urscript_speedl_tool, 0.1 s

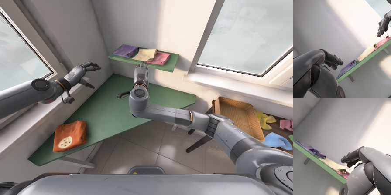R -38 353 452, 1 68 74, 7 -73 68, 96, tips 17 -13 122, 29 105 124, 6 107 125, -18 107 121. L -289 350 436, 35 69 63, -33 72 -61, 96, tips 17 13 122, 29 -105 124, 6 -107 124, -18 -107 121. Base. Head 0 50. Camera 1521, 0 77 64, 100 0 0

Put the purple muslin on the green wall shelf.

speedl(in_tool([-0.120, -0.050, 0.021, 0.00, -0.02, -0.01]), a=5) # right
rq_move(0) # right
set_thumb([0.000, 0.000, 0.000]) # right
set_index([0.000, 0.000, 0.000]) # right
set_middle([0.000, 0.000, 0.000]) # right
set_ring([0.000, 0.000, 0.000]) # right
speedl(in_tool([0.029, 0.078, -0.006, 0.03, -0.18, -0.10]), a=5) # left
rq_move(0) # left
set_thumb([0.000, 0.000, 0.000]) # left
set_index([0.000, 0.000, 0.000]) # left
set_middle([0.000, 0.000, 0.000]) # left
set_ring([0.000, 0.000, 0.000]) # left
set_base([0.000, 0.000, 0.00])
set_head([0.00, 0.00])
